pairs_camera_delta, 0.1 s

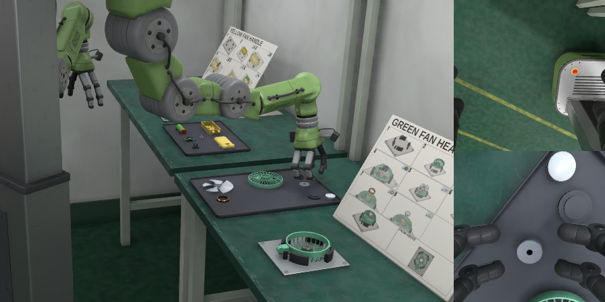R 236 75 1858, 10 96 27, -47 28 -83, 45, tips 19 -31 131, 18 31 130, -18 30 130, -18 -31 130. L -457 -165 2070, -5 94 35, 76 26 -59, 126, tips 18 74 147, 18 -74 147, -18 -74 147, -18 74 147. Base. Camera 745, 5 -94 -35

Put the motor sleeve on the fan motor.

R: position x=+1 y=+1 z=+1 rotation rx=+0.1 ry=+0.0 rz=+0.0 grip=-2 thumb thumb_x=+0 thumb_y=+3 thumb_z=+0 index index_x=+0 index_y=-2 index_z=+0 middle middle_x=+0 middle_y=-2 middle_z=+0 ring ring_x=+0 ring_y=+2 ring_z=+0 | L: position x=+0 y=+0 z=+0 rotation rx=+0.0 ry=+0.0 rz=+0.1 | base forward=+0 left=+0 turn_left=+0.0
